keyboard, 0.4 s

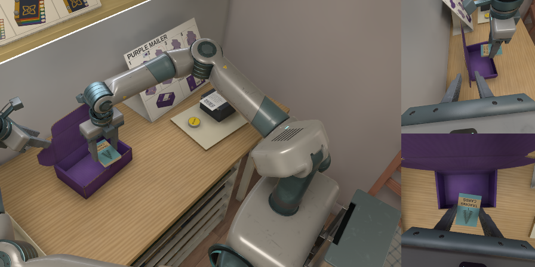R -229 956 782, -5 100 6, 71 0 70, 63. L -400 853 731, 25 80 54, 80 13 -58, 40. Base. Camera 1097, 7 73 68, 100 -10 0

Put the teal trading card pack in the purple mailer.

R> a47 f36 w1 q5 x13
